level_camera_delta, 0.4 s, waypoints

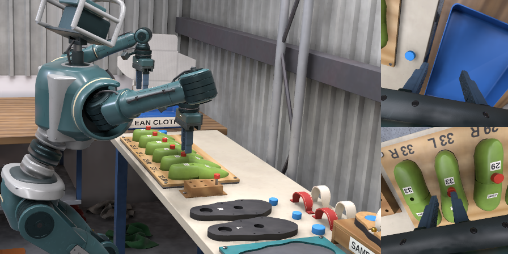R 16 547 1896, 1 100 0, -34 0 94, 25. L -170 463 2442, 1 100 0, -43 0 90, 60. Base. Camera 633, 1 24 97, 100 -5 0

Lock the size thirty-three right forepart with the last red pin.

R577496355500500501500 L500499499 B500500500
